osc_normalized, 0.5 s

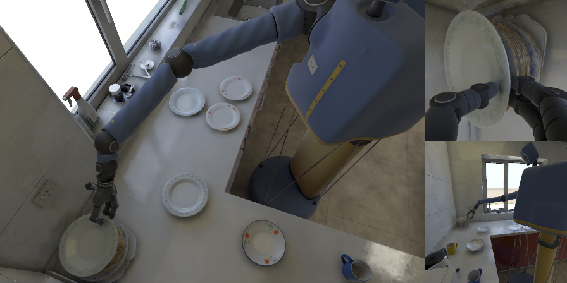R 1097 151 171, 40 48 -78, -50 -60 -62, 5, tips 0 -8 174, 15 20 178, -15 20 179. Base. Camera 717 550 1253, -13 -50 -86, -96 29 -2

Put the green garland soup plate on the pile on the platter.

[-0.151, -0.189, 0.046, 0.000, 0.000, 0.000, 0.50, 0.000, -0.109, 0.013, 0.000, 0.069, 0.003, 0.000, 0.066, 0.004, 0.000, 0.000, 0.000]
